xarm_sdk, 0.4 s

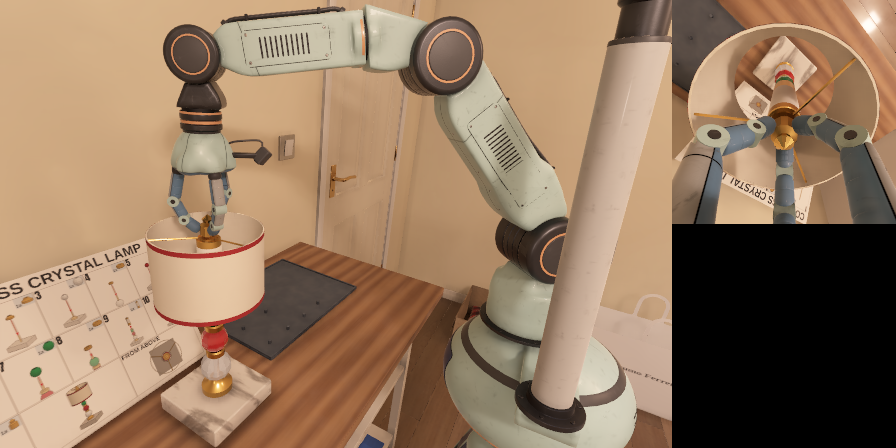R 471 346 385, 0 0 -100, -20 98 0, 19, tips 0 -18 146, 16 8 146, -15 10 146. Base. Camera 13 726 612, 46 -81 -35, -86 -51 7
arm.set_servo_cartesian([470.6, 345.5, 385.1, -179.8, 0.2, -168.6])
arm.set_gripper_position(116)
arm.move_thumb(0.0, -17.5, 146.0)
arm.move_index(15.6, 8.3, 145.9)
arm.move_middle(-15.2, 9.6, 146.1)
base.move(0.0, 0.0, 0.0)

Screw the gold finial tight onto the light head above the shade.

arm.set_servo_cartesian([471.3, 345.2, 385.2, -180.2, 0.3, -219.0])
arm.set_gripper_position(27)
arm.move_thumb(0.0, -4.0, 139.8)
arm.move_index(-2.4, -0.9, 135.9)
arm.move_middle(1.5, -2.4, 136.2)
base.move(-0.1, 0.1, 0.0)
